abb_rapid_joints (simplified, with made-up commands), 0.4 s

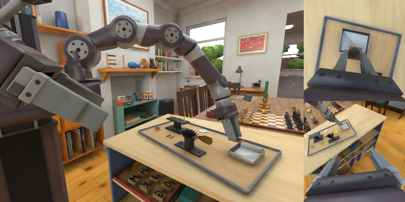R joints -20 -1 44 119 123 40 21, 372 52 277, 36 70 -62, 88 -47 -3, 94. L joints 50 66 17 55 35 37 92, 478 564 76, 37 -9 -92, -19 -98 1, 39. Torso joints 747. Base. Camera 586 -56 326, -65 74 -18, 76 65 -3
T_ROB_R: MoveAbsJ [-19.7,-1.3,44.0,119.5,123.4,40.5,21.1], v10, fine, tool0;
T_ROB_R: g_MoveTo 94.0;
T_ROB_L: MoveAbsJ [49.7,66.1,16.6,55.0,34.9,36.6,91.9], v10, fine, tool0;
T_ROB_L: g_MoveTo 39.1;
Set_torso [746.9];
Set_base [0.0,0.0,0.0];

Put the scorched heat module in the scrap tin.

T_ROB_R: MoveAbsJ [-19.8,-1.4,44.0,119.6,123.5,40.5,21.0], v10, fine, tool0;
T_ROB_L: MoveAbsJ [45.9,73.4,12.0,48.1,32.3,38.3,98.9], v150, fine, tool0;
T_ROB_L: g_MoveTo 34.4;
Set_base [0.0,-0.2,0.0];
